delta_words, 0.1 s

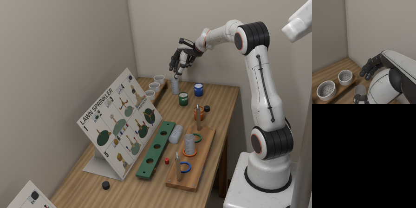R 12 919 1604, -47 88 -8, -16 0 99, 54, tips 22 29 177, 34 104 178, 9 105 178, -14 57 94, -30 55 85. Base. Camera 1046, -5 57 82, 100 9 0

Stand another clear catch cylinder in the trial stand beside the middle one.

R left 2 down 9 near 1 open 1t500500500m500500500r500500500l500500500
